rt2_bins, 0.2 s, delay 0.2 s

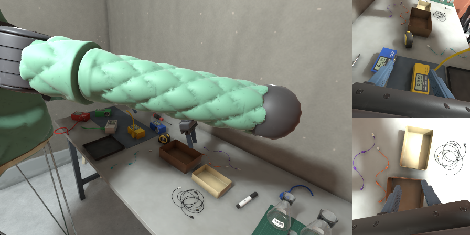R 581 -496 161, -4 -33 -94, -100 -3 5, 46. L 772 -56 158, -24 -72 -65, -95 32 0, 80. Base. Camera -175 -730 674, 82 36 -44, 43 -90 7

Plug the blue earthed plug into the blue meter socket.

0 132 85 127 132 133 97 148 137 121 129 128 128 127 70 128 128 128
